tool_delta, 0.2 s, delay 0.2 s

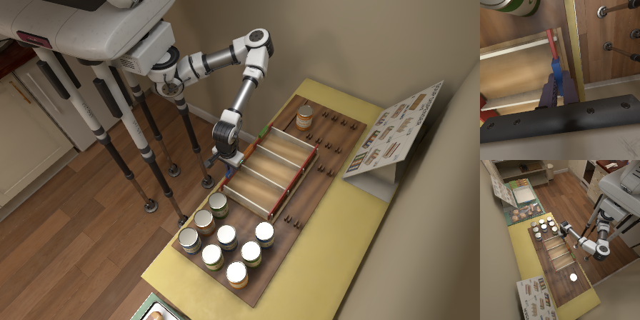R -97 991 614, 0 100 0, -82 0 58, 11. Base. Camera 1093, -5 83 55, 100 6 0

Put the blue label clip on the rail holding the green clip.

R500500501500500500513
